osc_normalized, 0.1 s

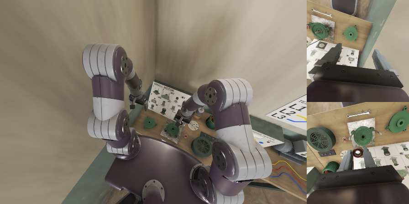R 357 -41 246, 1 -1 -100, 9 100 -1, 33. L 320 262 333, 0 0 -100, 0 100 0, 94. Base. Camera 7 29 942, 52 21 -83, 38 -92 0

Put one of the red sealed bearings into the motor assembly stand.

[0.019, 0.058, -0.028, 0.000, 0.000, 0.000, 0.53, 0.000, 0.000, 0.000, 0.000, 0.000, 0.000, -1.00, 0.000, 0.000, 0.000]
